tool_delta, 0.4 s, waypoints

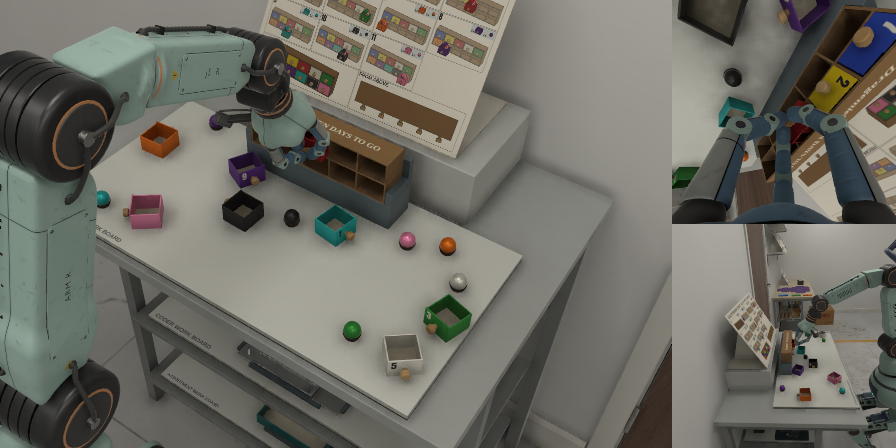R -29 806 984, 26 90 36, 52 -44 73, 5, tips 0 -5 144, 12 5 146, -12 6 146. Base. Camera 1732, 2 70 72, 100 -3 0

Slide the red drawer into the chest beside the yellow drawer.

R500513507499500500495t500504498i489496495m512497494 B500500500
